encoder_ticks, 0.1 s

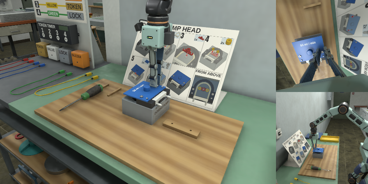R joints -1 46 -11 81 10 54 74, 612 -65 918, 1 0 -100, 100 6 1, 15. Torso joints 377. Base. Camera 65 -375 1191, 73 51 -45, 57 -82 0
2038,2575,1920,2964,2162,2660,2888,15,377,0,0,2048

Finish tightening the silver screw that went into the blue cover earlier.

2094,2565,2004,2974,2088,2650,2626,15,377,0,0,2048
